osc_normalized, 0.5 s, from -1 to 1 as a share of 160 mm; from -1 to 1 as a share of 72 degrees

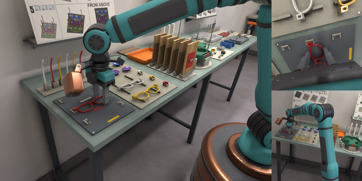R 800 65 782, 0 0 -100, -76 65 0, 45. Camera 669 657 1173, 0 -86 -51, -100 -4 6

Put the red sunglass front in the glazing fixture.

[-0.003, 0.005, -0.009, 0.000, -0.005, 0.000, 0.00]
